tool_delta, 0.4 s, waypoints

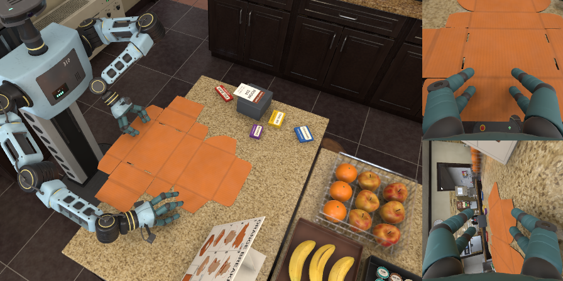R -129 951 444, 86 26 44, -23 97 -12, 61, tips 19 -39 131, 19 39 131, -19 39 131, -19 -39 131. L -301 978 809, 63 70 -33, -46 0 -89, 60, tips 19 39 131, 19 -38 131, -19 -39 131, -19 39 131. Base. Camera 1883, -1 80 60, 100 1 0

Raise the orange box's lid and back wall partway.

R500505504500500501501t500500500i500500500m500500500r500500500 L488502510500500500501t500500500i500500500m500500500r500500500 B500500500
